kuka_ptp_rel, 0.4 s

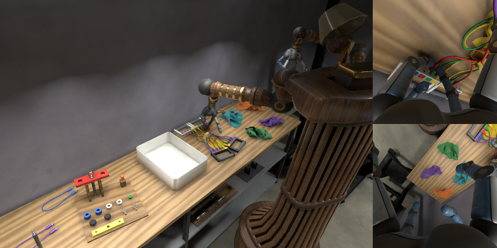R joints 47 108 -70 114 114 -100 44, 567 -153 526, 0 0 -100, 88 47 0, 163, tips 0 -148 155, 80 0 179, 0 35 132, -80 0 179. L joints 46 87 -120 84 85 -68 66, 708 383 41, -6 14 -99, -91 -42 -1, 163, tips 0 148 155, 15 0 177, 0 -34 132, -14 0 177. Torso joints 398. Base. Camera -901 1089 1170, 80 -26 -54, -28 -96 5

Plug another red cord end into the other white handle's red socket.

R: PTP_REL {A1 0.02, A2 0.01, A3 0.02, A4 0.05, A5 0.01, A6 0.01, A7 0.03}
R: GRIP(162.7)
L: PTP_REL {A1 -0.29, A2 -1.52, A3 -0.23, A4 -1.47, A5 -0.42, A6 0.30, A7 0.40}
